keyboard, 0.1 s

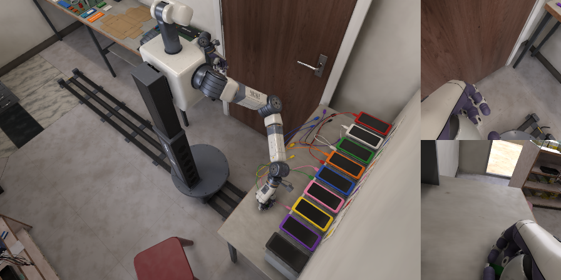R 152 1323 432, 17 93 -33, -89 0 -46, 2, tips 17 33 107, 18 55 110, 6 45 65, -10 43 57, -22 41 52. L -57 1158 1236, -6 74 -67, -76 -46 -45, 14, tips 17 -26 106, 17 -67 108, 7 -43 74, -10 -40 66, -21 -39 60. Base. Camera 2104, -9 84 54, 99 10 0

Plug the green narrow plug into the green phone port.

R> x2 thumb 0 -1 3 index -1 3 2
